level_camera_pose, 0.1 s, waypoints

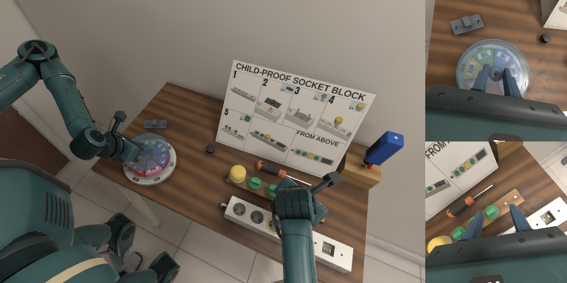R 238 569 217, 44 81 39, 67 -1 -74, 54. L -231 603 399, 34 81 48, 83 -2 -56, 29. Base. Camera 692, -1 82 57, 100 1 0
R560642304544581539567499426054 L442651350534581548583498444029 B500500500

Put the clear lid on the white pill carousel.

R560642304544581539568499426054 L442652350535580549583499444019
